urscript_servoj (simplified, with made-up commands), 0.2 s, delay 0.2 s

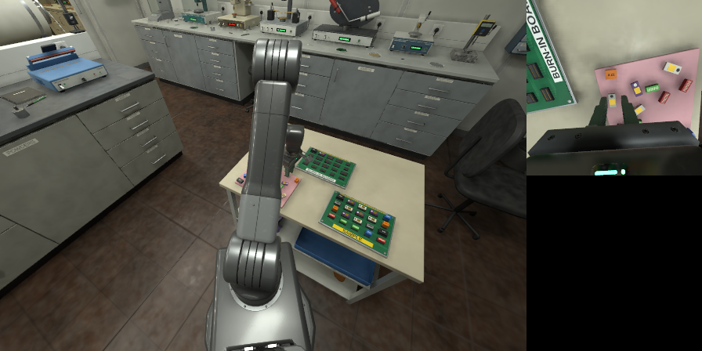R joints 15 51 89 0 40 120, 524 -193 53, 0 0 -100, -71 71 0, 25. Torso joints 408. Base. Camera -90 -8 737, 66 -6 -75, -9 -100 0
servoj([0.2640, 0.8972, 1.5482, 0.0028, 0.6971, 2.0908])
rq_move(198)
set_torso([0.408])
set_base([0.000, 0.000, 0.0000])

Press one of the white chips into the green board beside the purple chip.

servoj([0.2519, 0.9068, 1.5221, 0.0038, 0.7128, 2.0936])
set_base([0.000, 0.000, 0.0001])
